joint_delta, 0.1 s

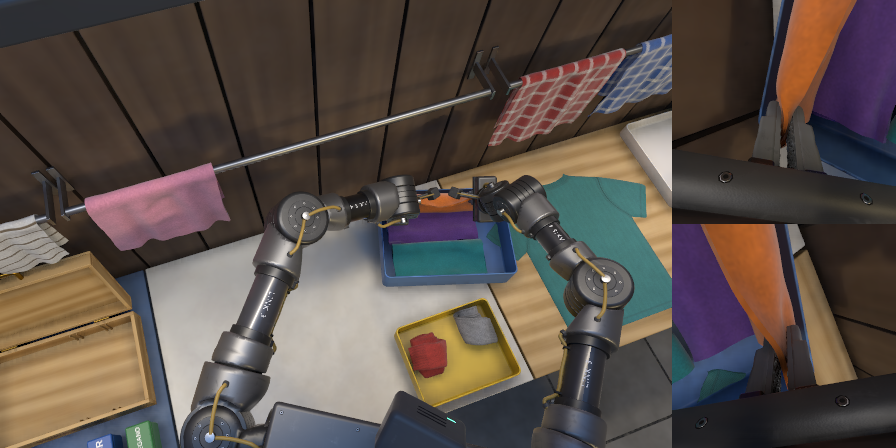R joints 89 17 -102 61 -53 -11 30, 756 -158 115, 49 12 -87, 84 21 50, 7. L joints 96 -1 -115 66 -58 -14 81, 706 38 117, 51 1 -86, -84 -21 -50, 8. Torso joints 692. Camera 81 77 1284, 41 8 -91, 20 -98 0

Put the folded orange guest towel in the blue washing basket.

R497512503526488494512499 L496504507522490493516497
